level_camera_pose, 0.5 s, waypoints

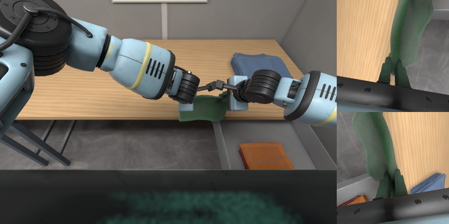R 212 456 427, -17 81 57, 0 -58 82, 10. L 74 459 424, 16 81 56, 0 57 -82, 10. Base. Head 0 52. Camera 1434, 0 79 62, 100 0 0
R553614357483581557500442582010 L518615356516581556500557418010 B500500500 E500500

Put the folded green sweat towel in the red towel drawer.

R553614357483581556499443582006 L518615356516581556500557418007 B500480500
